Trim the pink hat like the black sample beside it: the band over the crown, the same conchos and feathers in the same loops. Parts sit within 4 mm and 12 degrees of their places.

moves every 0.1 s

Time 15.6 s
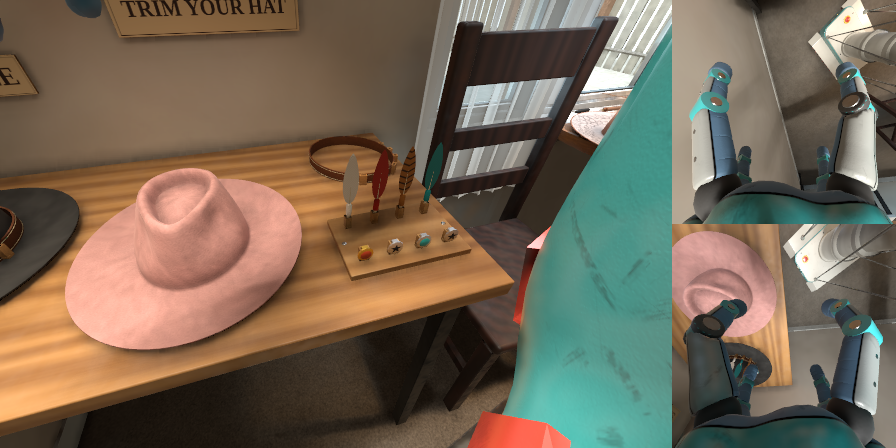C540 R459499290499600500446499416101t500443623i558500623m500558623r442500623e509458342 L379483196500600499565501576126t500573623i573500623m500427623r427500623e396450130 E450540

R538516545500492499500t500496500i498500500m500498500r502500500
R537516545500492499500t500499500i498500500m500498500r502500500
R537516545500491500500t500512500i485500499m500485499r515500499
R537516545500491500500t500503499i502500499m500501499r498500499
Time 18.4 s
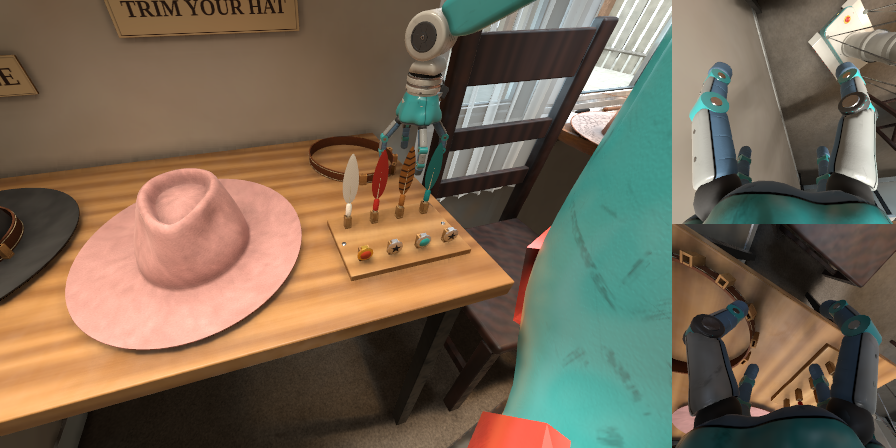C540 R538568389500600500506500400098t500444623i556500623m500556623r444500623e584477348 L379483196500600499565501576126t500573623i573500623m500427623r427500623e396450130 E450540

hold
hold
hold
hold
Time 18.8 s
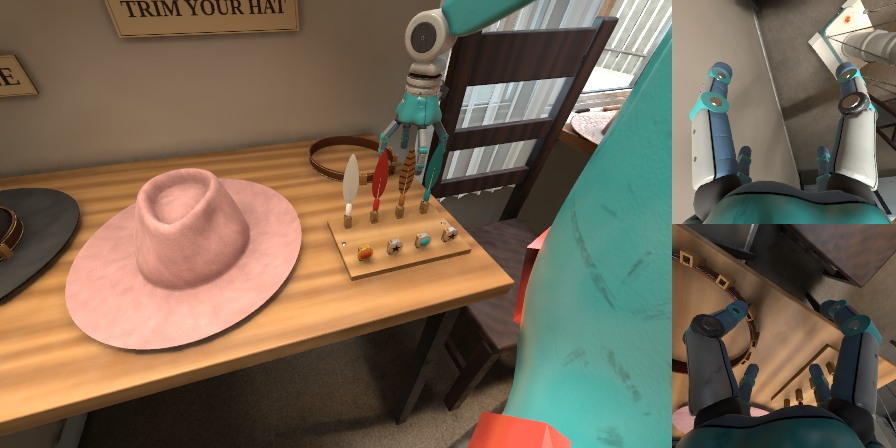C540 R538569390500600500506500400098t500444623i556500623m500556623r444500623e584477348 L379483196500600499565501576126t500573623i573500623m500427623r427500623e396450130 E450540

hold
R501497499
hold
hold
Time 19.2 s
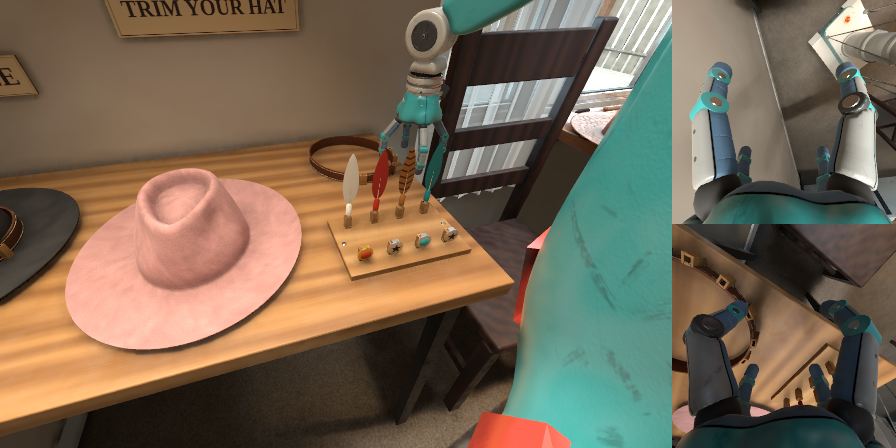C540 R538568389500600500506500400098t500444623i556500623m500556623r444500623e584477348 L379483196500600499565501576126t500573623i573500623m500427623r427500623e396450130 E450540

hold
R498508499
R497518498
R497522499
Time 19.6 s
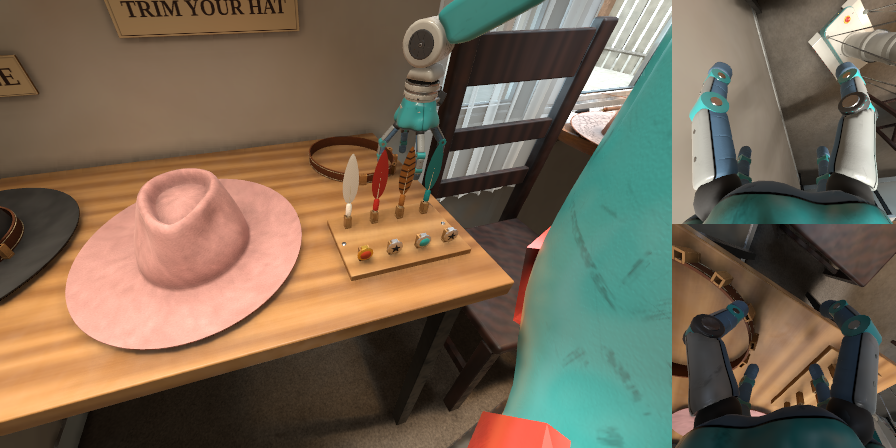C540 R537572389500600500506500400098t500444623i556500623m500556623r444500623e583479348 L379483196500600499565501576126t500573623i573500623m500427623r427500623e396450130 E450540

R497521500
R495515502
R494509504
R496503503
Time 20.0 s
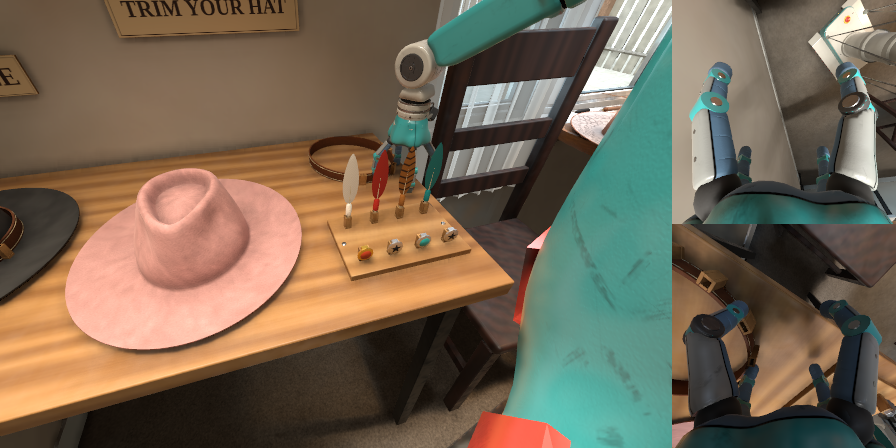C540 R535579390500600500506500400098t500444623i556500623m500556623r444500623e579486348 L379483196500600499565501576126t500573623i573500623m500427623r427500623e396450130 E450540

R499500501
hold
hold
R499498501t500505500i496500500m500496500r504500500
R498498502t500513500i489500500m500489500r511500500
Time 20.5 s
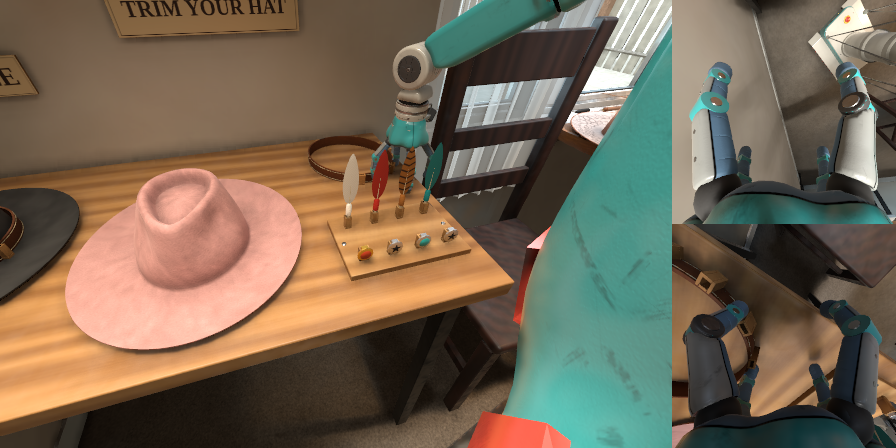C540 R535580391500600500506500400097t500445623i556500623m500555623r444500623e578486348 L379483196500600499565501576126t500573623i573500623m500427623r427500623e396450130 E450540

Ri489500500m500489500r511500500
Rt500497500i489500500m500489500r499500500
R500499500i488500500m500488500
Ri488500500m500489500
